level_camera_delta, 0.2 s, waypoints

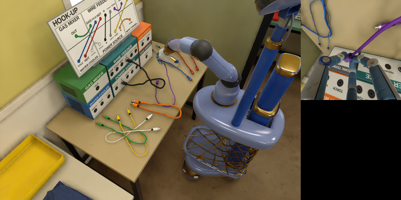R 32 962 1176, -29 84 47, -85 0 -52, 9, tips 0 -18 149, 5 9 146, -5 9 146. Base. Camera 1911, -3 76 64, 100 4 0

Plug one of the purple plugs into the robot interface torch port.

R482460534503472502531t500538475i469473465m533475463
